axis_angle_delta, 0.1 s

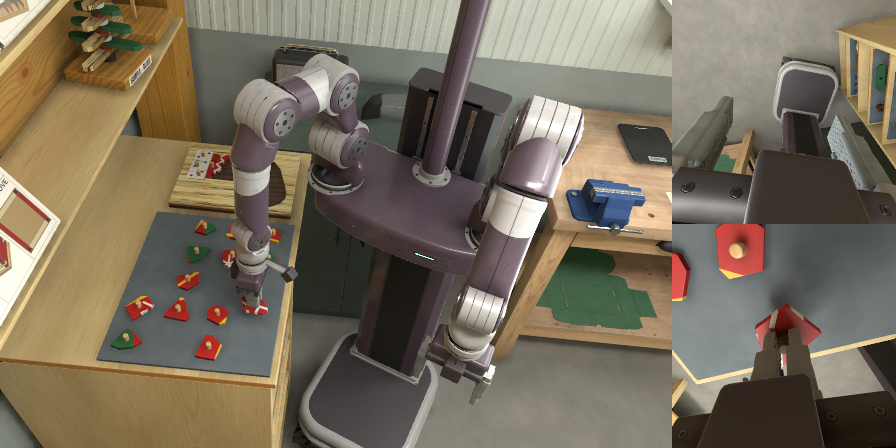R 313 -252 69, 1 0 -100, -96 -29 -1, 10. L 395 208 235, 0 0 -100, 0 -100 0, 94. Base. Camera 950 193 1127, -64 -27 -72, -45 89 7

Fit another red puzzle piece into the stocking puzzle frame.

right position: -4.1 -3.7 0.7; rotation: 0.00 0.01 -1.00 13.2; gripper: 0.0
left position: 0.0 0.0 0.0; rotation: 0.28 -0.96 0.04 0.1
base: 0.0 0.0 0.0
